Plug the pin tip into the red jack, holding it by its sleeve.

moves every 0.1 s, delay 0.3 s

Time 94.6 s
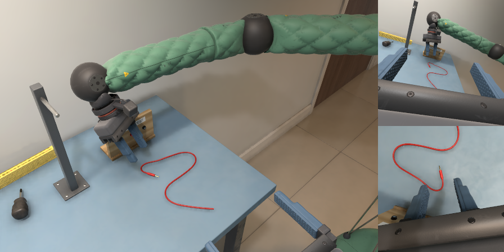C543 R469660394543589483464500407044e550616475 L520603311445507583582483555110e634680220

R511529497500499500500
R507522499
R503514500
R502508501
R501503501
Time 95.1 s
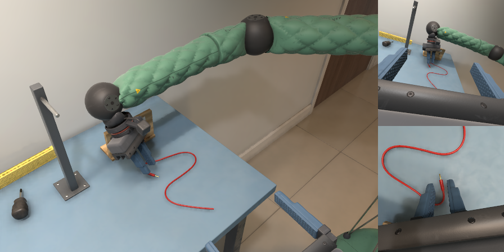C543 R475673392543589485466500406022e552620479 L520603311445507583582483555110e634680220

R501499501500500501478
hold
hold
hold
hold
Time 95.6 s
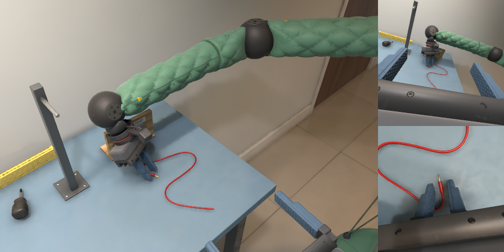C543 R476677391543589485466500406022e552622479 L520603311445507583582483555110e634680220

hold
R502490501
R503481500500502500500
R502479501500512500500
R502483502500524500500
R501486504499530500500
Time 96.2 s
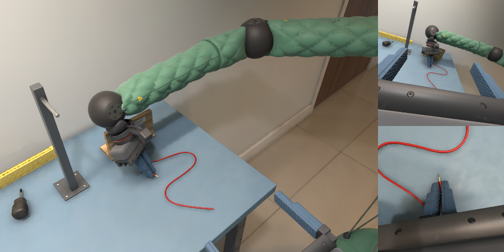C543 R476676392542589485466500406005e552622479 L520603311445507583582483555110e634680220

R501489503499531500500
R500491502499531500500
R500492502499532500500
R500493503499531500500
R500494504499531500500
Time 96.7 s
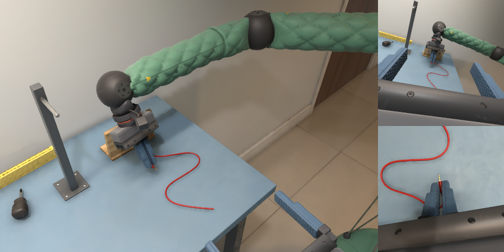C543 R476668392533589469431500427006e556621491 L520603312445507583582483555110e634680220

R499494505500531500500
R499495505500531500500e508497516
R499495504500531500500e508495515
R499495504499531501500e507494514
R499497505499531501500e506497511
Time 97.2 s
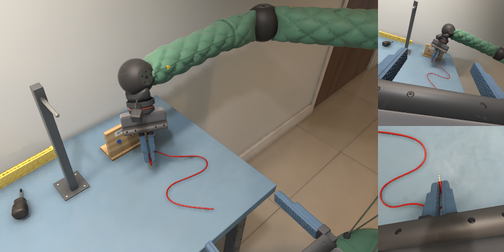C543 R475666393510589456402500478005e562621505 L520603312445507583582483555110e634680220

R499497505500531500500e504497507
R499497506500531500500e502493505
R499497506500531500500e500492502
R499496506500532500500e500494501
R499497506500531500500
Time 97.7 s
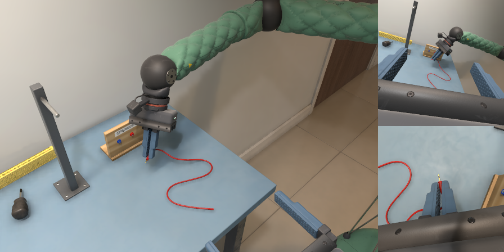C543 R474664396484589458407500535005e567617514 L520603311445507583582483555110e634680220

R499498506500531500500
R498498507500532500500
R498499507500531500500
R499499507500531501500
R499499507500531501500
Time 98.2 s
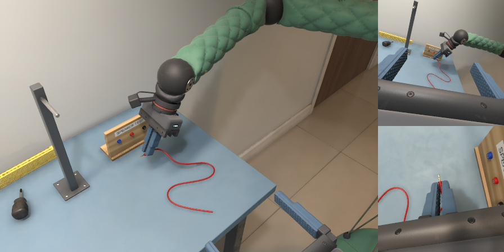C543 R473663398463589473441500581005e567612516 L520603311445507583582483555110e634680220

R498498507500532500500
R498499508500532500500e488498479
R498499508500532500500
R498499508501531500500
R498499508500530500500
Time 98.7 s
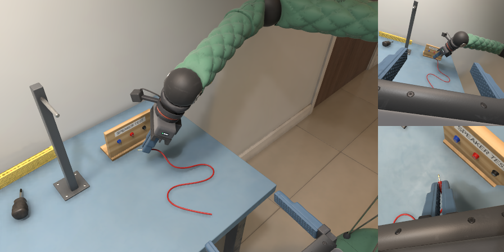C543 R472664402454589498495500600005e564612511 L520603311445507583582483555110e634680220

R497499509500530500500
R497500509500529500500
R497500508501525500500
R497499508501519500500
R496499509500512500500
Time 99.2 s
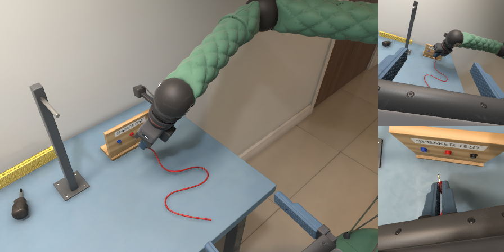C543 R470664406460589523551500586005e559612501 L520603311445507583582483555110e634680220

R496499508
R497499505500501500500
hold
hold
hold
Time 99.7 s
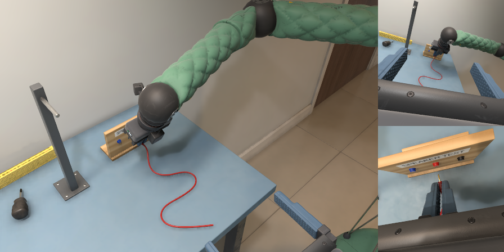C543 R467664410470589534574500567005e557613496 L520603311445507583582483555110e634680220

hold
hold
R502497502
hold
R502497502
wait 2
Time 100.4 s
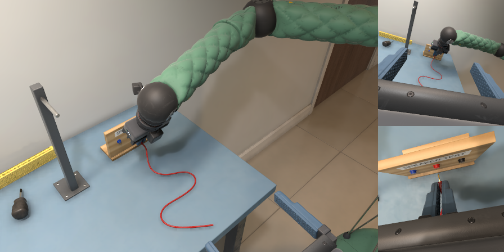C543 R467664410470589535574499567005e557613495 L520603311445507583582483555110e634680220

R500499501499500500500
R499500502498500499500
R498499503497500498500
R498499504496500497500
R499499503497500498500
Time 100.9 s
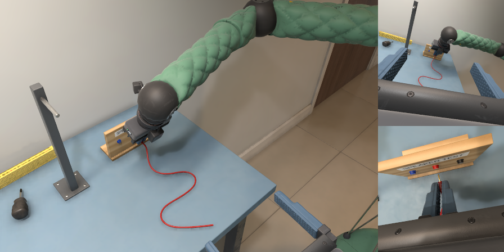C543 R467664411470589534574500567005e557613496 L520603311445507583582483555110e634680220

R499498502498500499500
hold
R501498501
hold
hold
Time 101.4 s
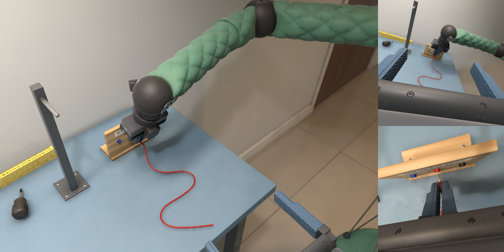C543 R465664412473592530574500567005e557614497 L520603311445507583582483555110e634680220

R501498502
R500498503
R499498503
R499499503
R499499504
R498499504
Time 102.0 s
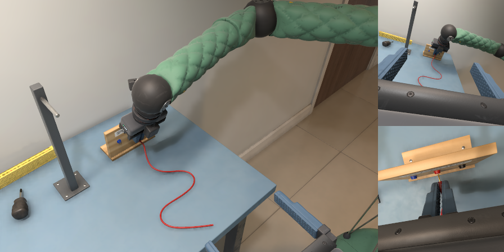C543 R465664412473592530574500567005e557614497 L520603311445507583582483555110e634680220

hold
hold
hold
R499499504
R497499506
R496499507
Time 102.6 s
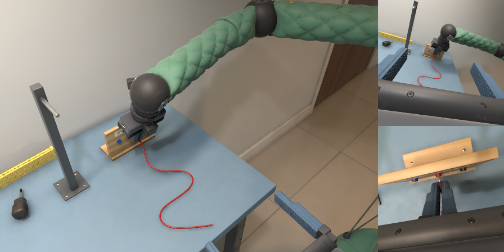C543 R464664413473592529574500567005e557614497 L520603311445507583582483555110e634680220

R496499507
R496499507
R496499507
L501498501
hold
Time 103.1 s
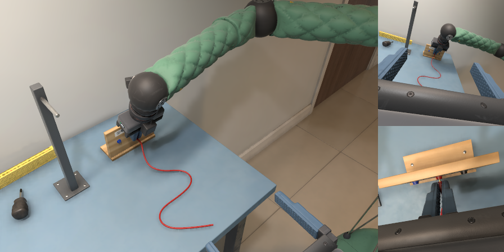C543 R463664414474592529574500567005e557614497 L520603311445507583582483555110e634680220

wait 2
R500499503
R501499502
R502499501
hold
L502498501
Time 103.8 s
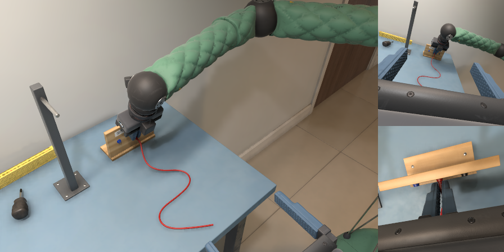C543 R463664415473592529574500567005e558614497 L520603311445507583582483555110e634680220

hold
hold
R502498501500501499512
hold
hold
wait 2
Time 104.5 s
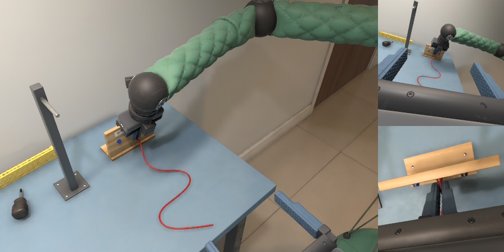C543 R463664415473592529574500567005e558614497 L520603311445507583582483555110e634680220

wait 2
R503494499
R507487495501500502511
R512477489505500505500
R516470483509500508522e493482486
R518469480510500509500e492480483
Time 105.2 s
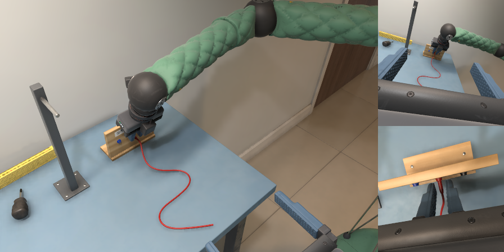C543 R463664414474592530575500566017e557613497 L520603311445507583582483555110e634680220

R519471480509500508505e492483482
R516477484507500505500e493486484
R513482488505500504500e494483485
R509486491e496480488 Le497502503
R507491495501500501500e497483490
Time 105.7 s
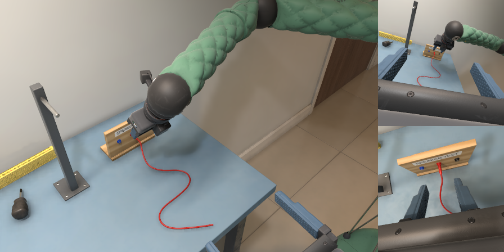C543 R471650405462583542575501567044e555604493 L520603311445507583582483555110e634680220

R504496498
hold
L501498501
hold
hold
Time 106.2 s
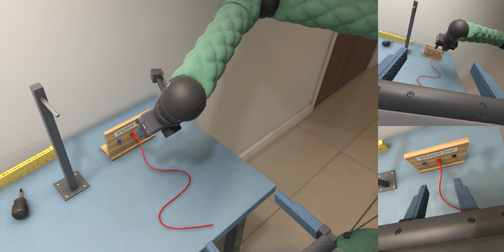C543 R475644401459579546575500567044e554595490 L520603311445507583582483555110e633681220

hold
hold
hold
hold
hold
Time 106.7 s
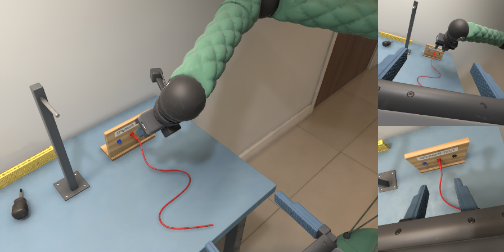C543 R475644401459579546575500567044e554595490 L520603311445507583582483555110e633681220

hold
hold
hold
hold
hold
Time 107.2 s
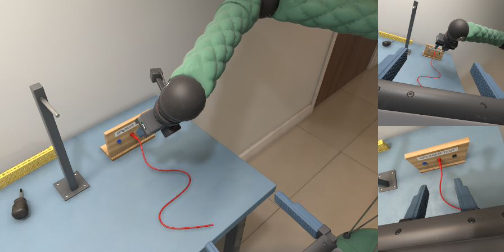C543 R475644401459579546575500567044e554595490 L520603311445507583582483555110e633681220

done
